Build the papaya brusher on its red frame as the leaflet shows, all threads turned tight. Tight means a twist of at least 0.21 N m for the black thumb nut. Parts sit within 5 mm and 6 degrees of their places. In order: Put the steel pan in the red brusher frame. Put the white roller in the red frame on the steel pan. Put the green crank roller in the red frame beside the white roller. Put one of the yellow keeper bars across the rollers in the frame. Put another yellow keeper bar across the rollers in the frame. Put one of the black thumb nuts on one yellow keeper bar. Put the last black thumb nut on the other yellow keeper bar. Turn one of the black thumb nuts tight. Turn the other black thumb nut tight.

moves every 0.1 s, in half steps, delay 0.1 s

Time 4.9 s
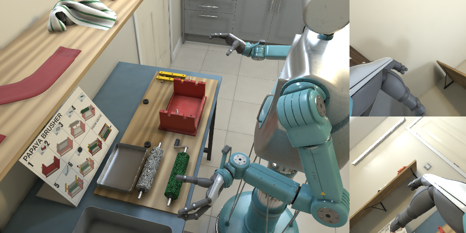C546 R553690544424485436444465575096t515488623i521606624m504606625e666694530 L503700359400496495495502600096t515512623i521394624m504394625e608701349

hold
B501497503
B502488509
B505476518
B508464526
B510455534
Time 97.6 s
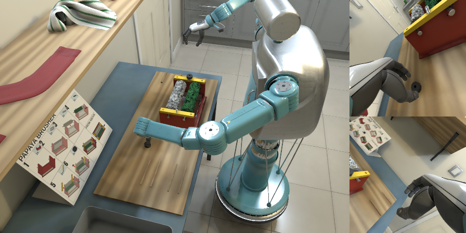C546 R524719596474597501403474502044t515517624i522576625m504576625e618668639 L466764466500600500524500403044t515482624i521424625m504423626e532701413

R500500500 L498544501502498499500
L499534503
L500520500
hold
hold
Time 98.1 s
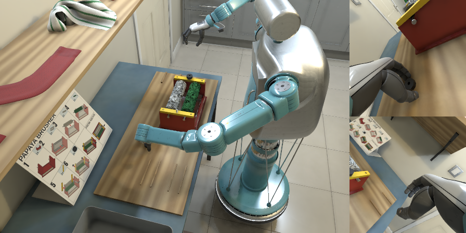C546 R524719596474597501403474502044t515517624i522576625m504576625e618668639 L466772467500600500525500403044t515482624i521424625m504424626e532706416

hold
Lt500494500i500505500m500505500
hold
Li500505500m500506500
Lt500495500i500505500m500506500
Lt499495500i500505500m500505500
Lt499494500i500505500m500506500
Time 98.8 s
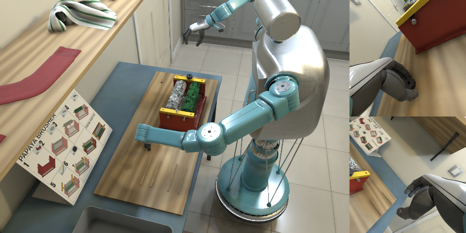C546 R524719596474597501403474502044t515517624i522576625m504576625e618668639 L466772466500600500525500403035t516479625i521429625m504430626e532706416

Lt499493500i500506500m500506500
Lt499492499i500506500m500506500
Lt500491499i500506500m500506500
Lt500495499i500502500m500501500
Lt500486497i500506498m500503498
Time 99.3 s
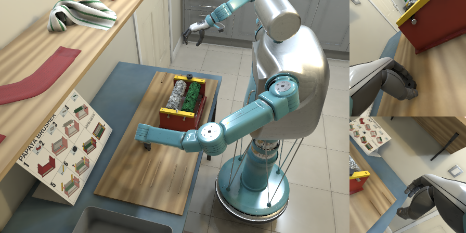C546 R524719596474597501403474502044t515517624i522576625m504576625e618668639 L466772466501600500525500403026t516478625i521436626m504437626e532705416

Lt501477494i499511496m500505497
Lt502470491i499516494m500508496
hold
L501490502
L501470502i499516494
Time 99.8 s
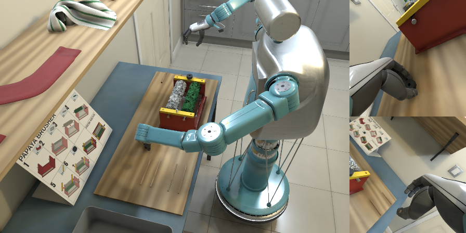C546 R524719596474597501403474502044t515517624i522576625m504576625e618668639 L466772466500600500525500403023t515476625i521437626m504438625e532705416

L501442502
L505418504e500454476
L510404508e501446473
L517400510e504448473
L529408519e510454472
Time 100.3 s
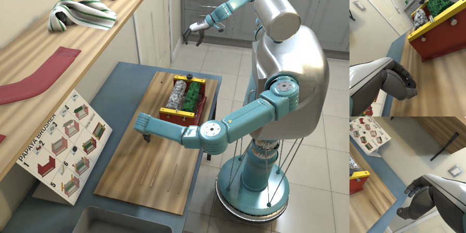C546 R524719596474597501403474502044t515517624i522576625m504576625e618668639 L467756467500600500525500403023t515475625i521437626m504438625e532697410

L548422533e514460471
L566444545e517468472
L576462552e515474476
L582472553
L583476555
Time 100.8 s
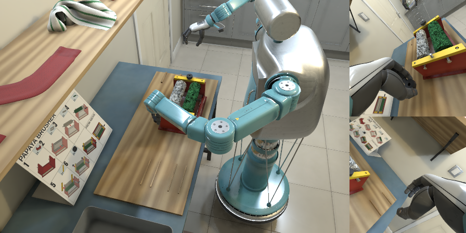C546 R524719596474597501403474502044t515517624i522576625m504576625e618668639 L481737476500600500525500403023t515475625i521437626m504438625e535687403

L579478553
L570482547
L551494533
L527512518
L510518508
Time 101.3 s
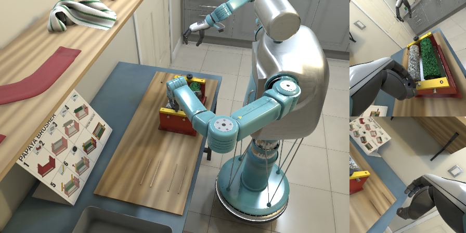C546 R524719596474597501403474502044t515517624i522576625m504576625e618668639 L500733489500600500525500403023t515475625i521437626m504438625e537683401

L504510502
hold
L500500500
hold
hold
hold
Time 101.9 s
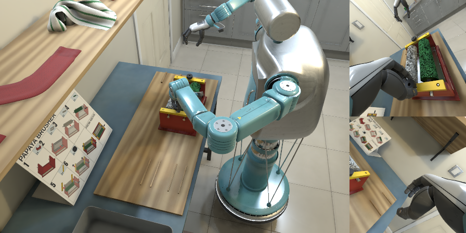C546 R524719596474597501403474502044t515517624i522576625m504576625e618668639 L502735490500600500525500403023t515475625i521437626m504438625e536684401

L498502501501500497500
L496504505501500494500
L496508505501500494500
L499510503
L500508500e500498500
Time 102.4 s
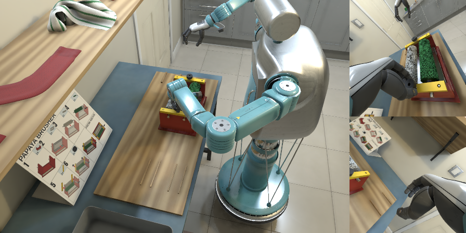C546 R524719596474597501403474502044t515517624i522576625m504576625e618668639 L501736491504600501525500403023t515475625i521437626m504438625e536685403

L500506500e500496500
L500504500
hold
hold
hold
L500504500
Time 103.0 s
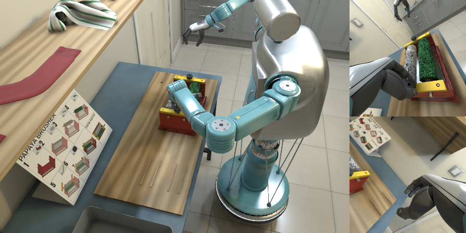C546 R524719596474597501403474502044t515517624i522576625m504576625e618668639 L501737491504600501525500403023t515475625i521437626m504438625e536685403

L500510500
hold
hold
hold
R498502489502486499500 Lt501486497i500509497m500504499
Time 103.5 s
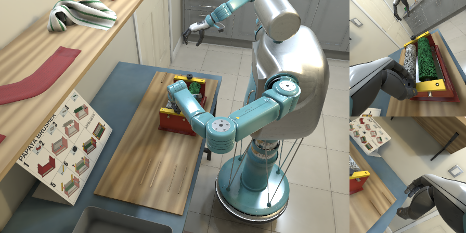C546 R524719596474597501403474502044t515517624i522576625m504576625e618668639 L501739491504600501525500403023t515475625i521437626m504438625e536685403

R499506477502468499500 Lt499500500i500501500m500501500
R497510463503450498500 Lt500501500i500499500m500499500
R494510456505440497500 L499500498500498500500t500501500i500498500m500498500
R491510455503440498500 L499500498501488502500t500501500i500498500m500498500
R493508457502442499500e465516505 L499498498502474503500t500502500i500498500m500497500
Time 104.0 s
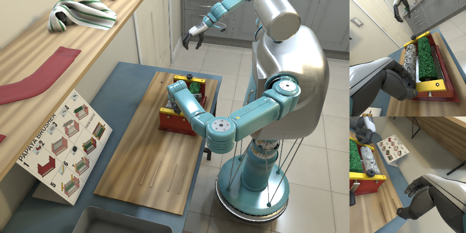C546 R523721588478597494409477464044t515517624i522576625m504576625e616667639 L501739491503600501527500404028t516478625i521434626m504436625e536685403

R494508458503444498500e456510503 L502498499502460503500t500507499i500491499m500491499
R494510458504446499500e450492497 L502500499501448504500i500489499m500489499e508506490
R494512458503444498500 L501500497502438506500t500504499i500492500m500491500
R493510454503438498500 L501498497504426509500t500501500
R493512450503434498500 L500496500505416511500t500499500
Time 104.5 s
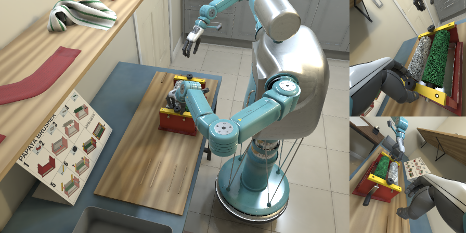C546 R521723577485598488439481423044t515517624i522576625m504576625e604666639 L501739490498600502566503425045t515484624i521424625m504425625e538686400

R493512447503432498500 L498496501507418510500
R492512445503430498500 L497496499506428508500
R494512444503430498500 L497498499504448507500
R494512444503430498500 L500500500501468504500
R494512444503432498500 L500500500499484503500
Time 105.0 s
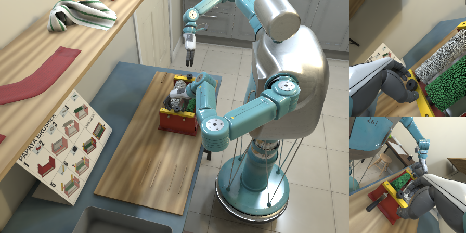C546 R520726562496599485496485401044t515517624i522576625m504576625e579664631 L501738490488599503597512477044t515483624i521424626m504424625e532690408

R493514447503434498500
R495530453503440498500
R495544460503450498500
R497546478503472501500
R498538494503490501500
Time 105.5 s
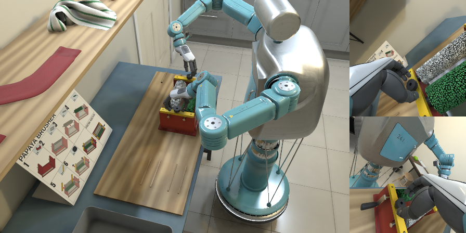C546 R519734550506599489547487413044t515517624i522576625m504576625e556667615 L501738490487599502597513481044t515483624i521424626m504424625e531690410

R501522502
hold
hold
hold
hold
R523500492 L478502486501500497500
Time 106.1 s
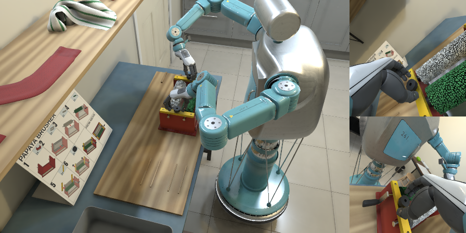C546 R519738550506599490549488413044t515517624i522576625m504576625e554669613 L501738490487599502597513481044t515483624i521424626m504424625e531690410

R546500479498502501500 L457502476
R545498467 L448500484
R531498457t500505500 L449498503t500496500e494490509
R507500449t498508500e479492473 L458500523t501494500
R484500455t497508500e472494466 L474500540t503493500
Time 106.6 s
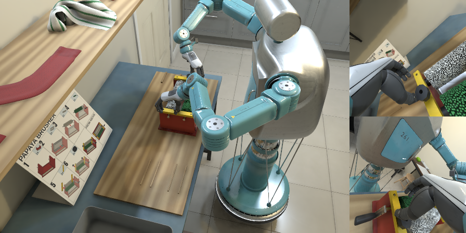C546 R527738543505599489548488413047t519513625i522576625m504576625e556667615 L490738488489599502598511481047t512486624i521424626m504424625e532689408

R466500475t495505499 L500500543t505494500
R457502497t495502499 L526502538
R461502521t496499500 L545502520t505501500
R471502539t498496500 L553502500t504505501
R492502546t500493501 L546504479t501510501
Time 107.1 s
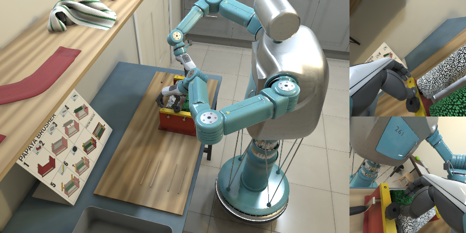C546 R518738541505599489548488413036t512524623i522576625m504576625e550668609 L493737495488599503597512481033t519472623i521424626m504424625e528689416

R515502543t502492501 L529506461t496513501
R534500525t505493501 L501504456t492513501
R545500503t508497501 L477502458t491510501
R543502478t509502500 L456502477t489502500
R534502460t507507500 L448502499t491496500
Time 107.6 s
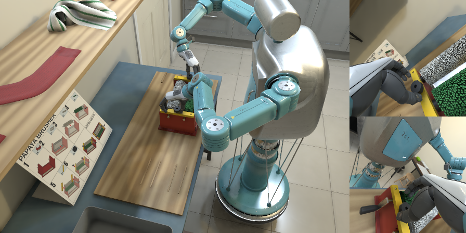C546 R524738547505599489548488413053t513508625i522576625m504576625e555668615 L495738487489599502598511481053t518492625i521424626m504424625e532690408

R511500452t503512500 L458500523t494491499e485494527
R488500453t499511500 L475500538t499490500
R467500472t495509499 L502500539t502492500
R458502495t493505499 L526502535t505495500
R461502521t494500500 L543502521t507499500
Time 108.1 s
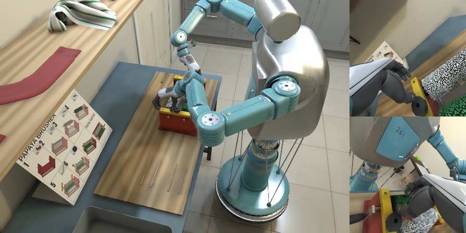C546 R522738538506599489548488413038t520523624i522576625m504576625e552667610 L489738493488599502597512481040t508479624i521424626m504424625e529690414

R472502541t496497500 L554502502t507505501
R494500548t498493501 L548504478t505511502
R516500545t500491501 L533508459t500517503
R537500526t505491501 L504506452t494518502e521494459
R548500504t508495501 L479506454t491516501
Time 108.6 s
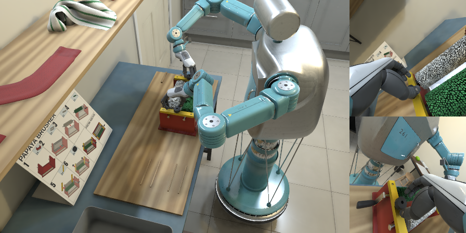C546 R519738548505599489548488413044t508517624i522576625m504576625e553669612 L498738492489599503597512481041t527480624i521424626m504424625e530691412

R545502477t509501501 L458504473t490507500
R533502459t507507501 L449502496t489498500
R508502451t503511500 L457500522t491492500
R486500454t499511500 L474502537t496487500
R468500474t495508499 L499500542t502487500
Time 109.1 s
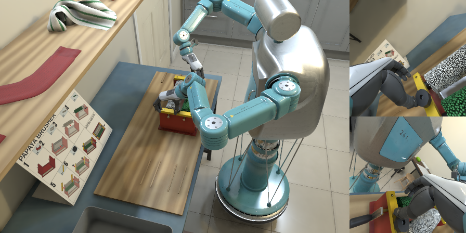C546 R526738540505599489548488413046t522515625i522576625m504576625e554668613 L489738489489599502598511481054t506493624i521424626m504424625e531690410

R459500496t494504499 L524500539t508489501
R462502523t494500500 L544502523t510495501e493500514
R472502541t495496500 L554504502t510502501e501496494
R494502548t497492501 L548506478t508510502
R516502545t500490501 L534508460t503517503
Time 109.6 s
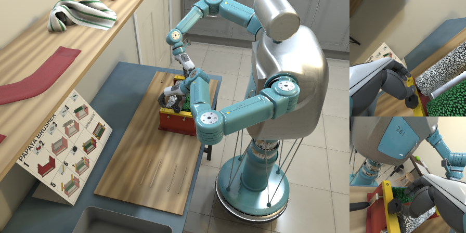C546 R517738543505599489548488413036t512525623i522576625m504576625e551670610 L495738495488599503597512481027t519466622i521424626m504424625e529690415

R537502526t504491501 L506508452t495521503
R547500502t508495501 L480508453t492522503
R544500475t509500501 L459506467t487515501
R531502457t507505500 L447506490t486502500
R511502452t503510500 L455504519t488491500
